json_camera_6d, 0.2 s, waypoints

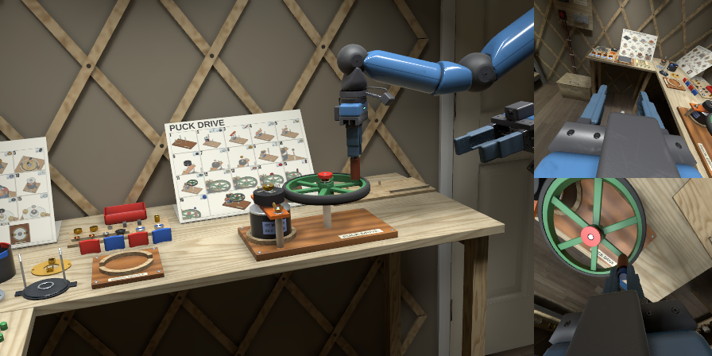R 219 -68 1434, 6 96 26, 38 -27 89, 17. L 343 -48 950, -92 33 -21, -30 -23 93, 56. Base. Camera 531, -7 -96 -26
{"right": {"position": [0.219, -0.068, 1.434], "rotation": [-0.924, -0.044, 0.380, 0.378, -0.265, 0.887], "gripper": 0.017}, "left": {"position": [0.343, -0.048, 0.950], "rotation": [-0.257, -0.917, -0.306, -0.296, -0.226, 0.928], "gripper": 0.056}, "base": [0.000, 0.000, 0.000]}

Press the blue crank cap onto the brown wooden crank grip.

{"right": {"position": [0.219, -0.066, 1.435], "rotation": [-0.927, -0.034, 0.374, 0.370, -0.261, 0.892], "gripper": 0.000}, "left": {"position": [0.343, -0.048, 0.950], "rotation": [-0.257, -0.917, -0.306, -0.296, -0.227, 0.928], "gripper": 0.056}, "base": [0.000, 0.000, 0.000]}
